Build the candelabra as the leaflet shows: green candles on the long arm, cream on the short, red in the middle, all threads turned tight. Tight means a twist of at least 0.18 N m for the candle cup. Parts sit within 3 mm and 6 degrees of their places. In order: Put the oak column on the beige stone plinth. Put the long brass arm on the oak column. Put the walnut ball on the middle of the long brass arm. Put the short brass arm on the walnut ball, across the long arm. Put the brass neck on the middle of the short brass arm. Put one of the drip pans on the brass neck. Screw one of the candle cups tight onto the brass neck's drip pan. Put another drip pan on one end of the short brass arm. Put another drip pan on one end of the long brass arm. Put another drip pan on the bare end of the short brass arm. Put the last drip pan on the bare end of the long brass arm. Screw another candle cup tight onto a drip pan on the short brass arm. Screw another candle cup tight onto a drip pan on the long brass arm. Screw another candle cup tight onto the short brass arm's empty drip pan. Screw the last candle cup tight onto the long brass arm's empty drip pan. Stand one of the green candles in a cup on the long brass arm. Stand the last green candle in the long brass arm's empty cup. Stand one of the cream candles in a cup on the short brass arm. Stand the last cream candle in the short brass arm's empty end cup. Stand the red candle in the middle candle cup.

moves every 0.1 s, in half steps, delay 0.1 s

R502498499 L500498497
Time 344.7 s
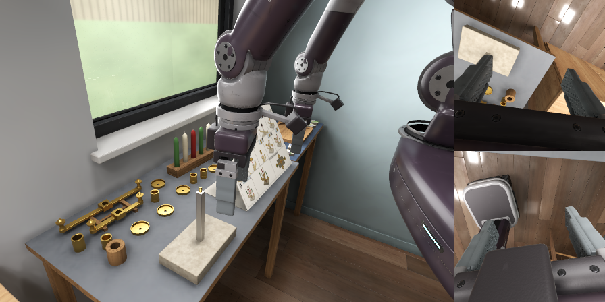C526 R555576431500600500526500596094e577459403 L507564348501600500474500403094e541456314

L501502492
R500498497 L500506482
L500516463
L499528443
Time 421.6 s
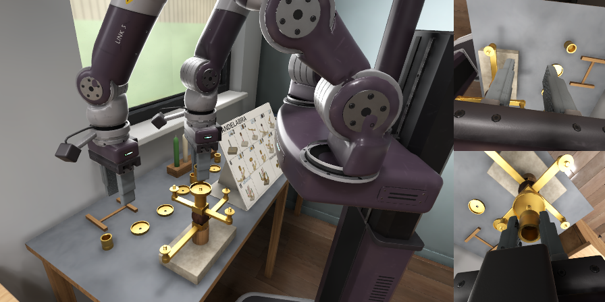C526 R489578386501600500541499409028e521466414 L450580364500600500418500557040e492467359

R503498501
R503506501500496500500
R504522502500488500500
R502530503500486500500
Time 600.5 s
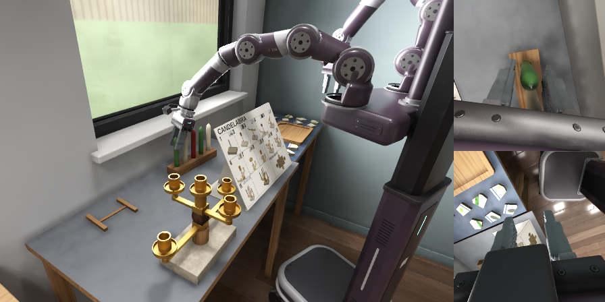C526 R617562545500600500571500430040e651451517 L454612489472594481443500582037e521514478

L502508498
hold
L502498500
L502498500500500500463
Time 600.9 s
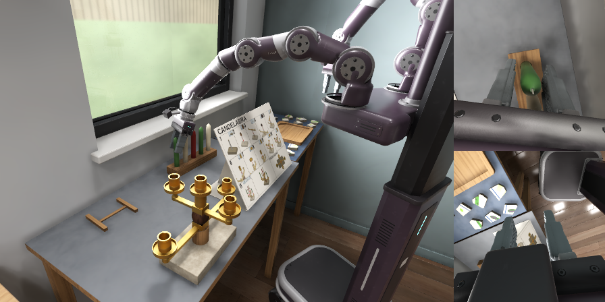C526 R617562545500600500571500430040e651451517 L454614488472594481443500582037e520517478

hold
hold
hold
L502494498
L502480498
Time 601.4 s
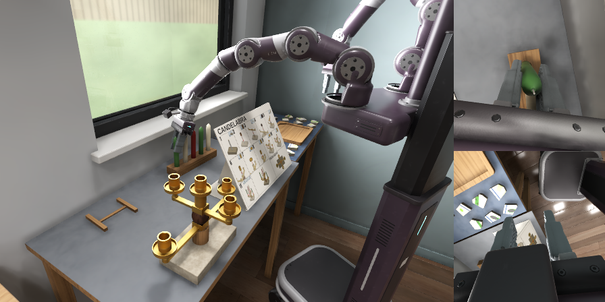C526 R617562545500600500571500430040e651451517 L454614489472594481443500582023e520517478

L502460498
L505432497
L504412487500498500500
L505414460500496500500
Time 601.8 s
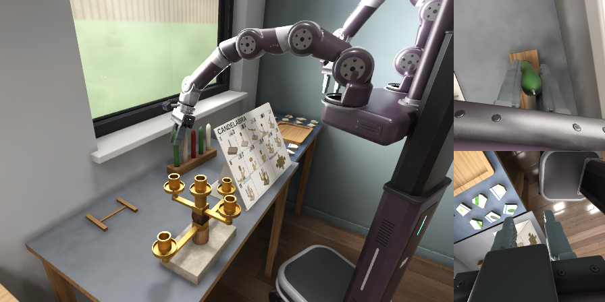C526 R617562545500600500571500430040e651451517 L454604488472594481443499582023e521510478

L504430432500494498500
L504446407498492498500
L504454395498492498500
L505456391500492500500
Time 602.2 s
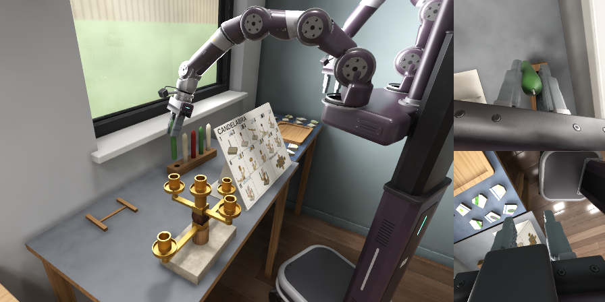C526 R617562545500600500571500430040e651451517 L454591473473594480440499580023e522495470

L505456389500492500500
L505456389498490500500
L505456391498490500500
L505458391498492500500
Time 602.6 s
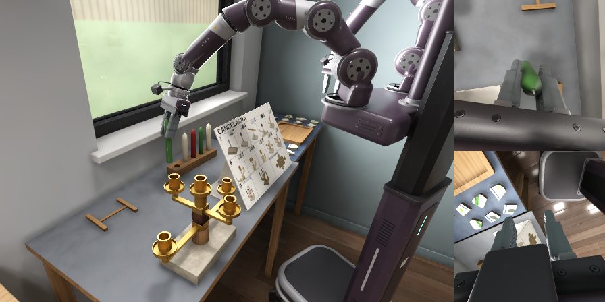C526 R617562545500600500571500429040e651451517 L455582450474594479435499576023e524486457

L505458389500492500500
L505456389500490500500
L505456391498490500500
L505456391498492500500
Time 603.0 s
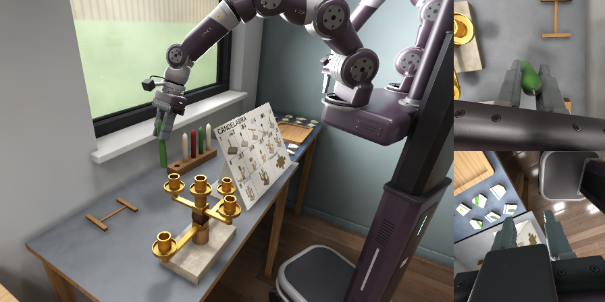C526 R617562545500600500571500430040e651451517 L455574427476594478431499572023e526480445

L507458392500492500500
L507460392500492500500
L511466392498492500500
L517474393498492500500
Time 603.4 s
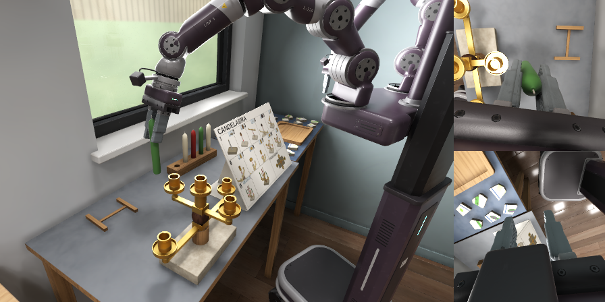C526 R617562545500600500571500430040e651451517 L456566405477594477427499568023e528478434

L524484397498490500500
L534496398498490502500
L542508400498492502500
L550518403500492500500
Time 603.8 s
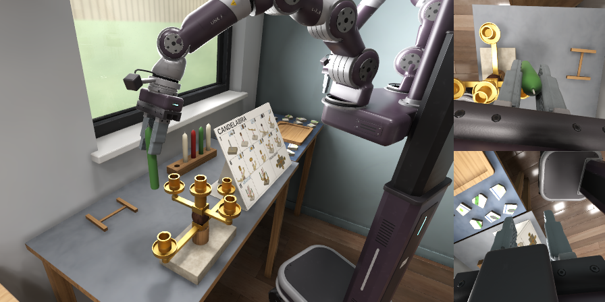C526 R617562545500600500571500430040e651451518 L461564383478594474422499563023e530478423

L553526406500492500500
L549536417498492500500
L542538432498494502500
L525526462
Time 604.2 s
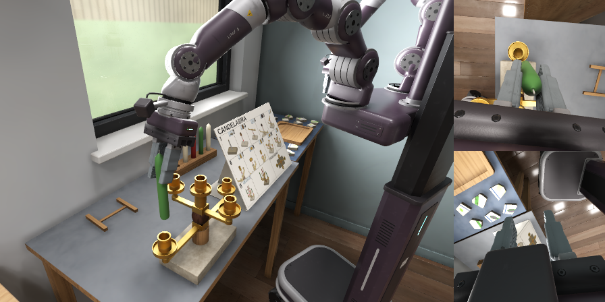C526 R617562545500600500571500430040e651451518 L471571364480594473419499559023e534482412

L510506488
hold
hold
L502498502
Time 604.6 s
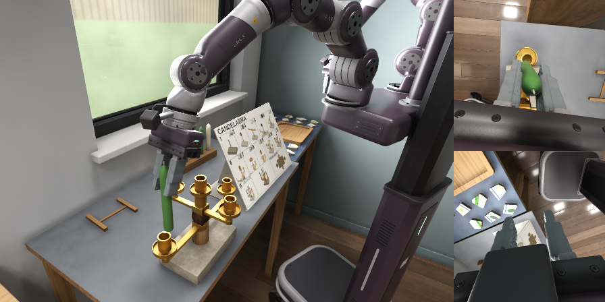C526 R617562545500600500571500430040e651451517 L473573361480594473419499558023e535483410

hold
L497502495
L490506490502498500500
L488512488502498502500
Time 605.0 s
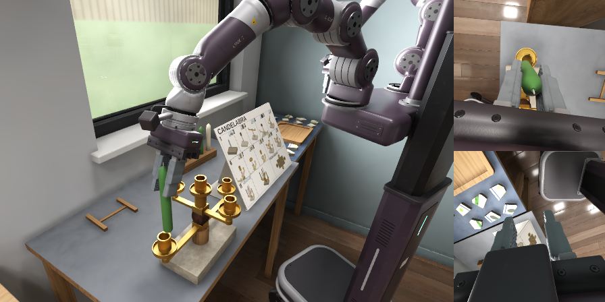C526 R617562545500600500571500430040e651451517 L472573360480594473419499558023e534484409

L495516493
L500520500
L502526502
L502526502
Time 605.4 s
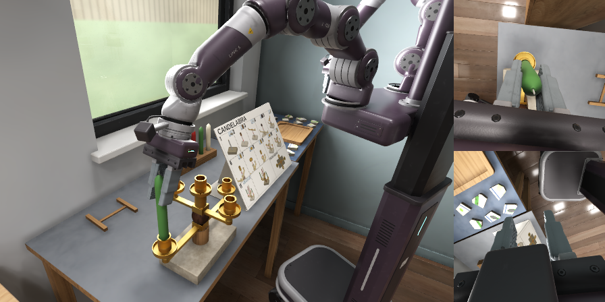C526 R617562545500600500571500430040e651451517 L471578358479594473418498557023e533488408

L502520502
L502512502
hold
hold
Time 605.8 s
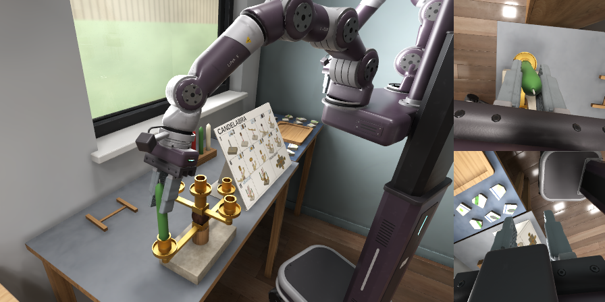C526 R617562545500600500571500430040e651451517 L470582358479594473418498557023e532491407

L502500502500500500510
L502500502500500500508
hold
L502496500
L502492500
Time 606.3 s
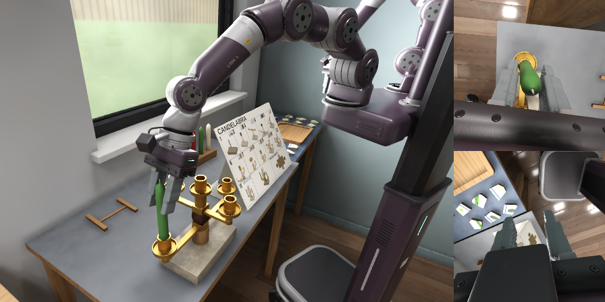C526 R617562545500600500571500430040e651451517 L470582359479594473418498557031e532491407

L502476500
L502454500
L504422503500502500500
L505404509500504498506
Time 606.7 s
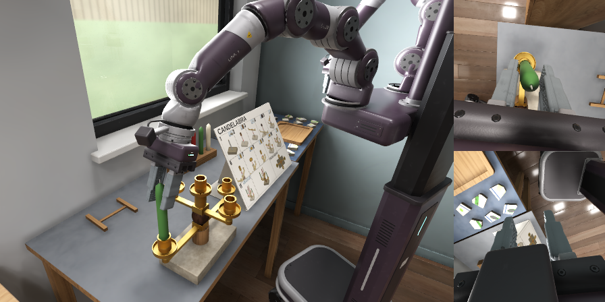C526 R617562545500600500571500430040e651451517 L470577358479594473418498557031e533488408

L504432543503506496500
L504476582503508496500
L503508608503510496500
L502518616503510496500
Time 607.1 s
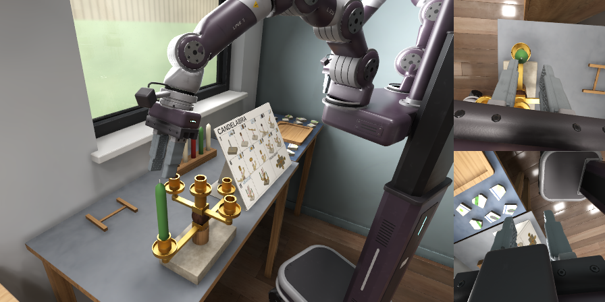C526 R617562545500600500571500429040e651451517 L471565367479594475421499561031e536478414

L503520618503510494500
L506520617503510494500
L506520617503510496500
L505520619505510497500
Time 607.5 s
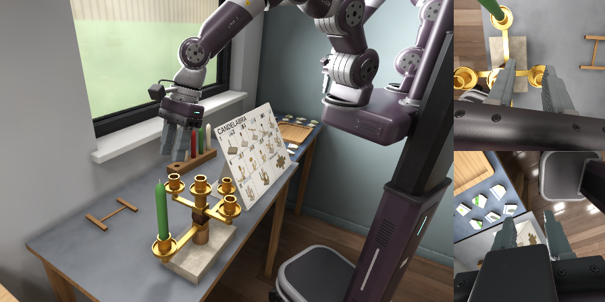C526 R617562545500600500571500430040e651451517 L471569391480595477425501566037e535473425

L507520619505512497500
L505520619503512496500
L505522619503510496500
L505520619505510497500
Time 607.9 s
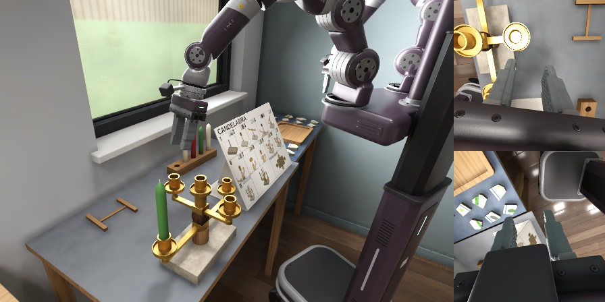C526 R617562545500600500571500430040e651451517 L472573415481596480431501572037e535471437

L506520617505512497500
L506520617505512497500
L507520619505510497500
L507520619505510497500
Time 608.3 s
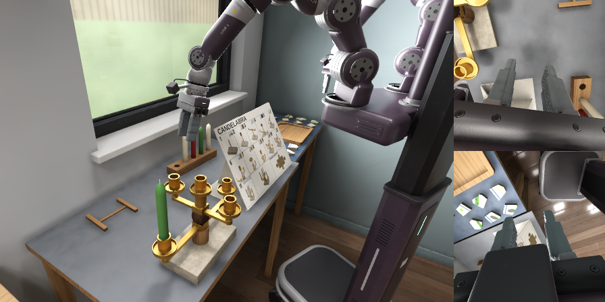C526 R617562545500600500571500430040e651451517 L473577439482597483437502577037e533472448

L508520617505510497500
L508520617505510497500
L508520617505512497500
L505520619504512499500
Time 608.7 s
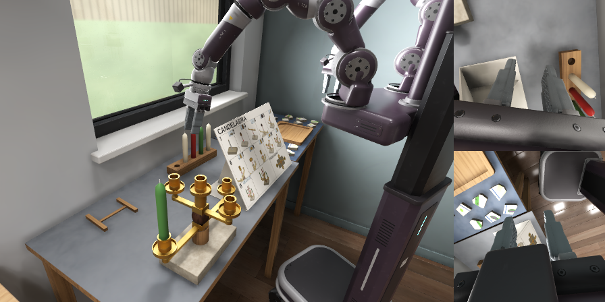C526 R617562545500600500571500430040e651451517 L474582463483598486442502581037e532476461

L505520619504510499500
L508520617504510499500
L508520617504512499500
L508518617504512499500
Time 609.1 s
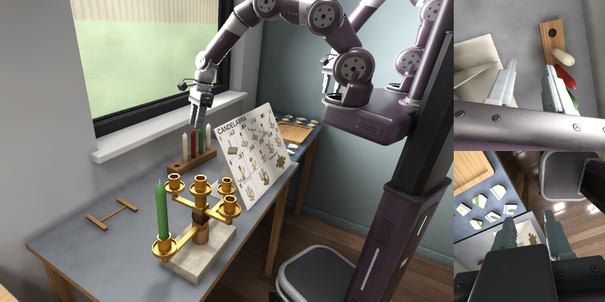C526 R617562545500600500571500430040e651451517 L475586487484598489449502586037e531482474

L508518617505512497500
L506522613504510499500
L505534588502508498500
L506544558502506500500
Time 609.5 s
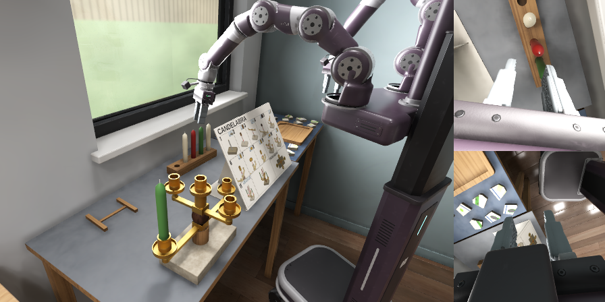C526 R617562545500600500571500430040e651451517 L476590511485598491456501590037e531491486

L505532529
hold
L502498500502500500500
L502498498
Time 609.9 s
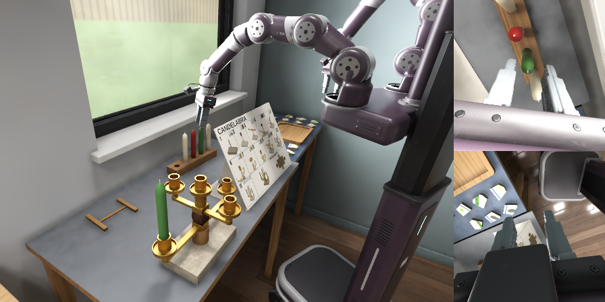C526 R617562545500600500571500430040e651451517 L476597519485598492458500591037e531499491

hold
hold
hold
L502514498
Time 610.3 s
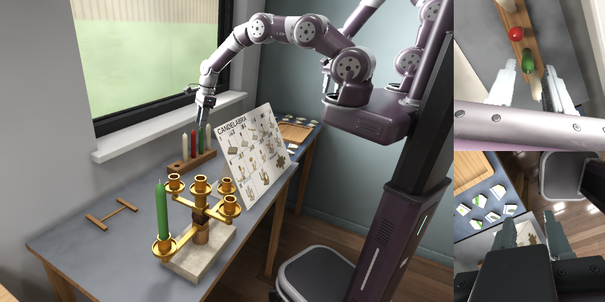C526 R617562545500600500571500430040e651451517 L476597519485599493458500591037e531499491

L502530498
L502546498
L502552500
L502550500
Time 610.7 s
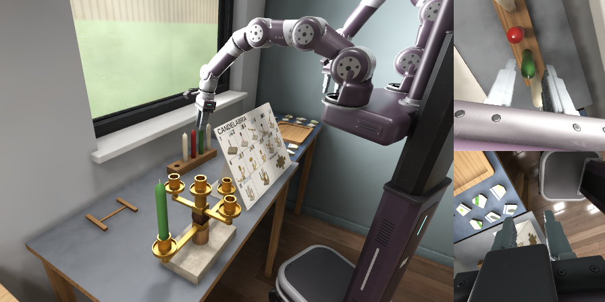C526 R617562545500600500571500430040e651451517 L476603519485599493458500591037e530503492

L502544500
L502532498
L502520500
L502508500
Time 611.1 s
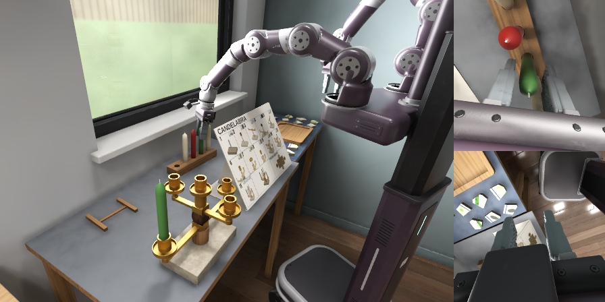C526 R617562545500600500571500430040e651451517 L476613519485599492458501591037e528511492

L502502500
hold
L502498498
L502498498500500500463
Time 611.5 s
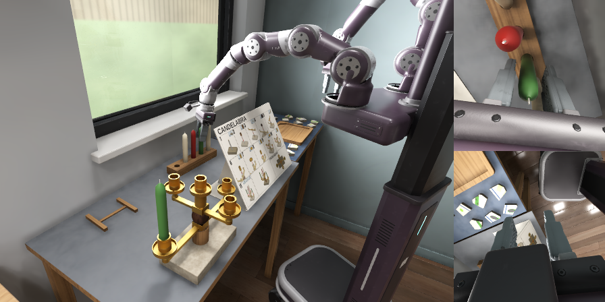C526 R617562545500600500571500430040e651451517 L476614519485599493458500591037e528513493

hold
hold
hold
L502494500
L502482500
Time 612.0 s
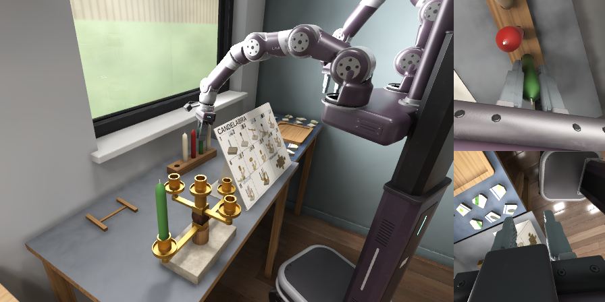C526 R617562545500600500571500430040e651451517 L476614519485599493458500591020e528513493

L502462498
L503434494
L502414486
L503416462500498500500
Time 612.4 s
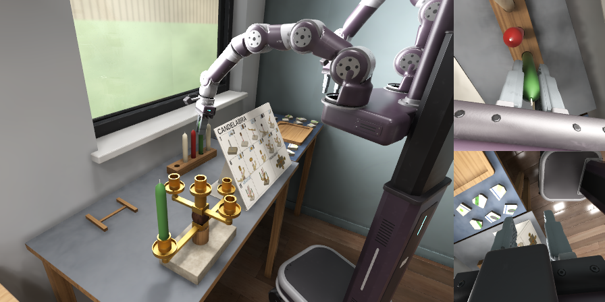C526 R617562545500600500571500430040e651451517 L476605519484599493458500591020e529506492

L501428435
L500444411500496498500
L500454396498494498500
L501458391
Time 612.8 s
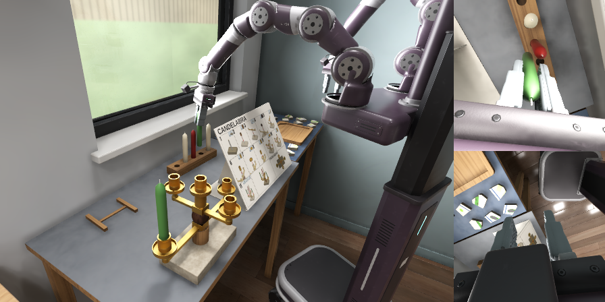C526 R617562545500600500571500430040e651451517 L476591505485599494456499590020e530490484

L499458390498496500500
L499458390498494500500
L501458391498494500500
L501458391498496500500
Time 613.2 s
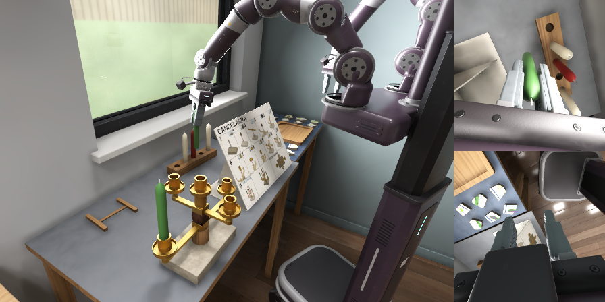C526 R617562545500600500571500430040e651451517 L475583482485599493453499588020e531479471

L501456391498496500500
L501456391498494500500
L501458391498494500500
L505462391498494500500
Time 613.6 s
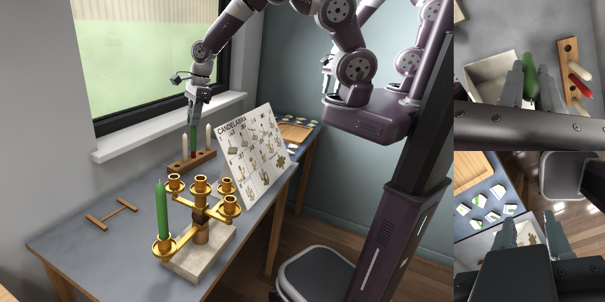C526 R617562545500600500571500430040e651451517 L475574460485599492450499587020e534471458

L514464397
L527472403500496500500
L542480412500494500500
L561490419498494498500
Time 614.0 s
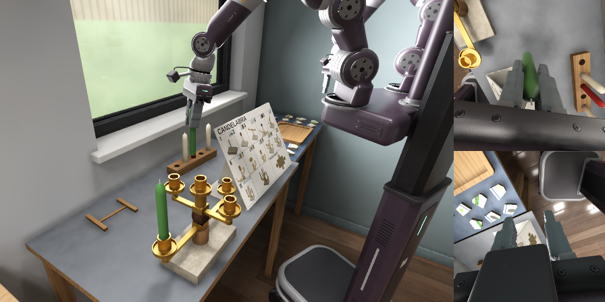C526 R617562545500600500571500430040e651451517 L478568439485599492447499585020e538466447

L576498428498496498500
L587506434498496500500
L594512440498496500500
L588522449500496498500
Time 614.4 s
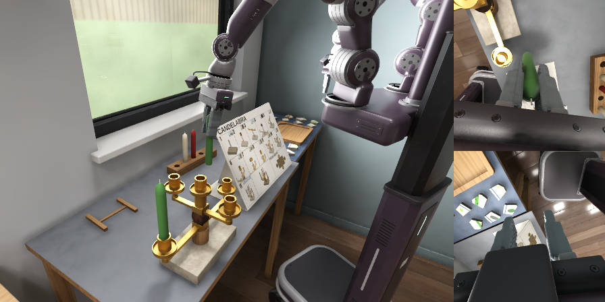C526 R617562545500600500571500430040e651451517 L493569425485598491445499583020e546460439

L574528458500496498500
L543518475
L518506491
hold
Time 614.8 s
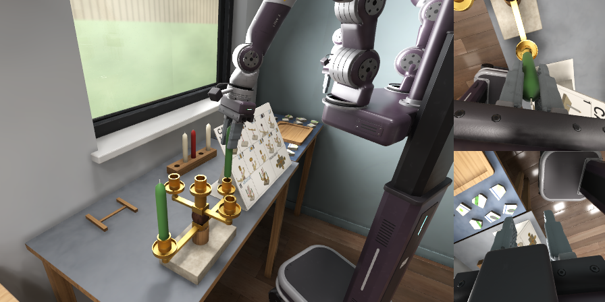C526 R617562545500600500571500430040e651451517 L505573417485599491443499582020e551459435

hold
L500508500
L500516500
L500520500
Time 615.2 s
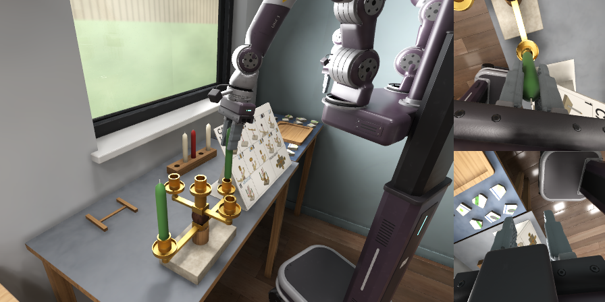C526 R617562545500600500571500430040e651451517 L505574417486599491443499582020e551459435

L502520500
L502522500
L502524500
L502518500
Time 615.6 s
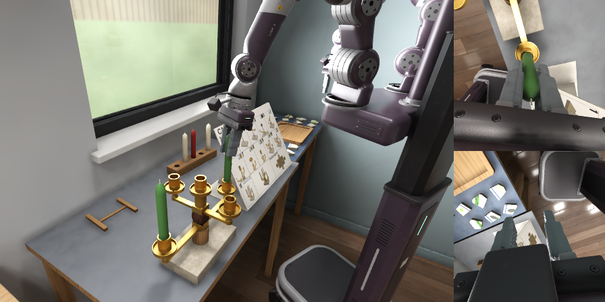C526 R617562545500600500571500430040e651451517 L505579417486599491443499582020e548462434

L502510500
L504504501
hold
hold
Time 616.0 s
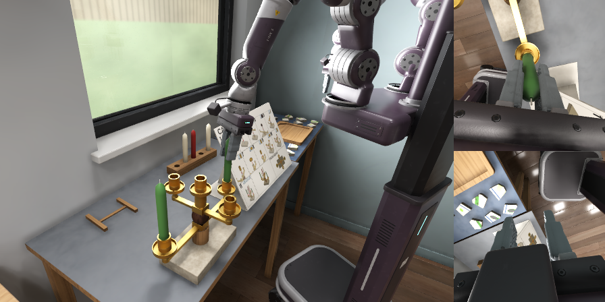C526 R617562545500600500571500430040e651451517 L505582417485599491443499582020e546464433

hold
L502500500500500498511
hold
hold
hold
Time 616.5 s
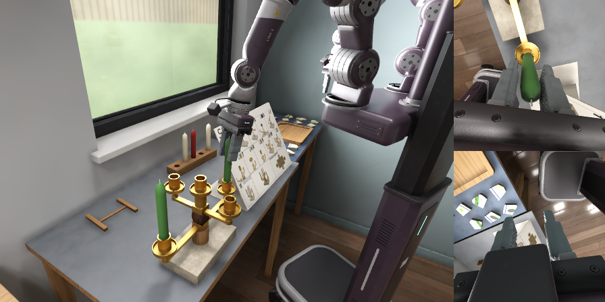C526 R617562545500600500571500430040e651451517 L505582417486599491443499582031e546464433

L502486500
L504468503
L504440503
L502412500500500502500
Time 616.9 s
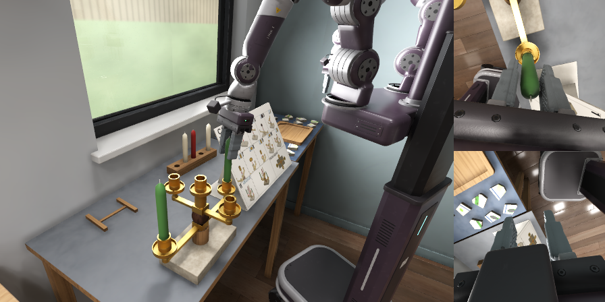C526 R617562545500600500571500430040e651451517 L505579417486599491443499582031e548463434

L498414520500498502506
L490442555498500502500
L482474588498500502500
Re500498500 L479492606497500504500e505504550
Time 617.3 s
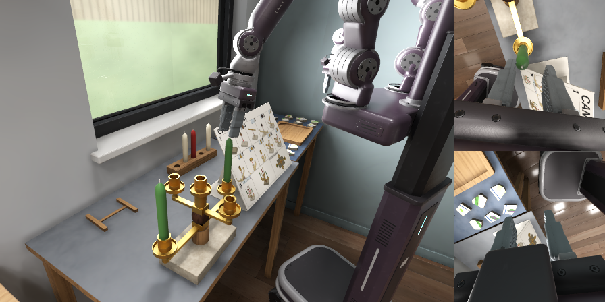C526 R617562545500600500571500429040e651451517 L504564422485598490443499582037e556454439

L478498612497500504500
L480498614499500504500
L480498612499500504500
L482502613499502504500
